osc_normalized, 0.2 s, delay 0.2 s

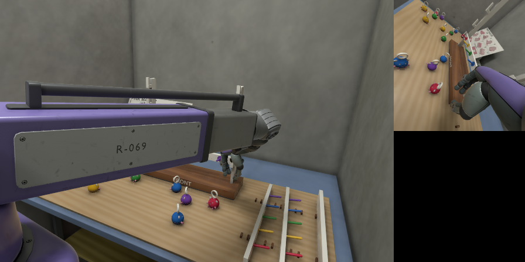R 686 -90 147, 10 -4 -99, 44 90 1, 24, tips 15 28 121, 23 67 123, 6 67 122, -9 31 78, -18 32 70. Base. Camera 3 -328 515, 84 46 -30, 49 -87 4

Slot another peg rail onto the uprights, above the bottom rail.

[-0.028, -0.192, -0.088, 0.006, 0.016, 0.226, 0.48, 0.000, 0.000, 0.000, 0.000, 0.000, 0.000, 0.000, 0.000, 0.000, 0.000, 0.000, 0.000, 0.000, 0.000, 0.000, 0.000, 0.000, 0.000]
